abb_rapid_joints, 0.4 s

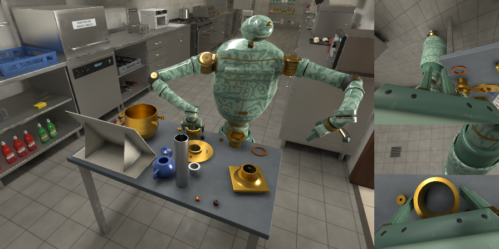R joints 65 73 -97 128 109 -93 -91, 212 -304 26, -49 6 -87, 12 99 0, 110. L joints 90 59 -91 93 148 -113 103, 433 299 147, -43 -27 -86, 54 -84 -1, 21. Torso joints 259. Base. Camera 1390 -265 788, -85 -6 -52, -7 100 0
T_ROB_R: MoveAbsJ [64.6,73.4,-97.4,127.8,109.4,-92.7,-91.4], vmax, fine, tool0;
T_ROB_R: g_MoveTo 110.0;
T_ROB_L: MoveAbsJ [90.0,58.6,-91.0,93.0,148.4,-113.1,103.0], vmax, fine, tool0;
T_ROB_L: g_MoveTo 20.8;
Set_torso [258.9];
Set_base [0.0,0.0,0.0];

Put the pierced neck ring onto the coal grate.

T_ROB_R: MoveAbsJ [64.7,73.2,-97.3,127.7,109.5,-92.8,-91.2], vmax, fine, tool0;
T_ROB_R: g_MoveTo 46.6;
T_ROB_L: MoveAbsJ [90.0,58.5,-90.9,92.9,148.4,-113.1,103.0], vmax, fine, tool0;
Set_base [0.1,0.1,0.0];
